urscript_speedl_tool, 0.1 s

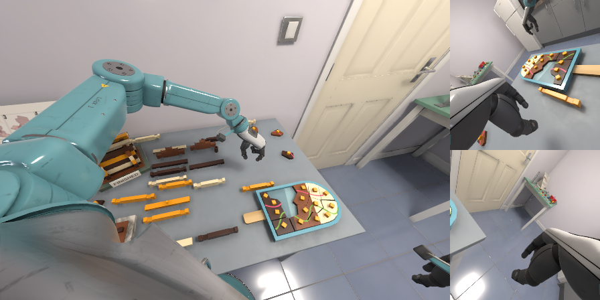R 473 458 34, 0 100 0, 91 0 42, 18, tips 16 24 125, 15 70 125, 7 44 74. L 106 449 388, 0 100 0, -98 0 22, 18, tips 15 -24 125, 15 -70 126, 6 -44 74. Base. Head 32 46. Camera 551, 0 72 69, 100 0 0

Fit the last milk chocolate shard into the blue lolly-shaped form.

speedl(in_tool([0.000, 0.000, 0.000, 0.00, 0.00, 0.00]), a=5) # right
rq_move(208) # right
set_thumb([0.000, 0.000, 0.000]) # right
set_index([0.000, 0.000, 0.000]) # right
set_middle([0.000, 0.000, 0.000]) # right
speedl(in_tool([-0.071, 0.046, 0.022, -0.06, 0.08, -0.20]), a=5) # left
rq_move(207) # left
set_thumb([0.000, 0.000, 0.000]) # left
set_index([0.000, 0.000, 0.000]) # left
set_middle([0.000, 0.000, 0.000]) # left
set_base([0.000, 0.000, 0.00])
set_head([0.00, 0.00])
